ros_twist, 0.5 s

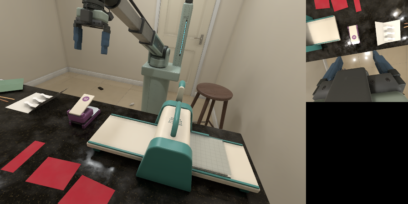R 914 -109 251, 26 -1 -97, 0 -100 1, 94. Camera 1421 227 387, -85 -14 -51, -23 97 11

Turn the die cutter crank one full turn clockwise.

twist: {linear: {x: -0.095, y: 0.209, z: -0.034}, angular: {x: 0.01, y: -0.48, z: -0.01}}
gripper: {position: 0.094}
